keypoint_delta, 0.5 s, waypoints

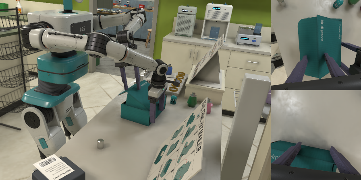R 151 572 1087, 8 99 15, -44 17 -88, 100. L 20 473 1176, 22 97 -8, 91 -24 -33, 59. Base. Camera 1415, 3 38 92, 100 -8 0

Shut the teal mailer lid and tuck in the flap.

R499502499501497506498500498 L519499495491501489505500499 B500500500
